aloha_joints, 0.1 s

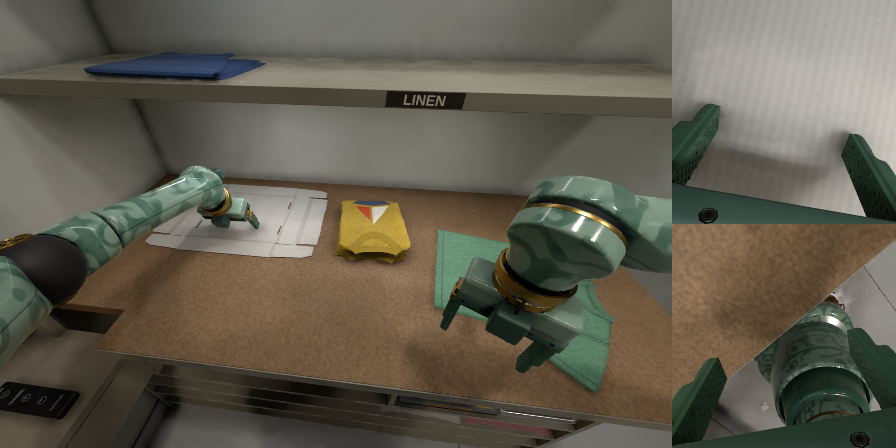R joints 109 50 -96 133 -119 105 -101, 379 -180 141, 0 0 -100, -50 -87 0, 90. L joints 82 34 -77 50 85 -65 36, 729 342 18, 46 0 -89, 0 -100 0, 91. Torso joints 257. Base. Head 6 40. Camera 185 8 501, 76 7 -65, 10 -100 0
[1.432, 0.590, -1.339, 0.877, 1.489, -1.131, 0.632, 0.82, 1.907, 0.869, -1.673, 2.313, -2.077, 1.832, -1.756, 0.82, 0.257, 0.000, 0.000, 0.000, 0.098, 0.701]

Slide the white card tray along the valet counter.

[1.427, 0.597, -1.341, 0.890, 1.487, -1.131, 0.640, 0.82, 1.908, 0.868, -1.672, 2.312, -2.076, 1.833, -1.757, 0.82, 0.257, 0.000, 0.000, 0.000, 0.098, 0.701]
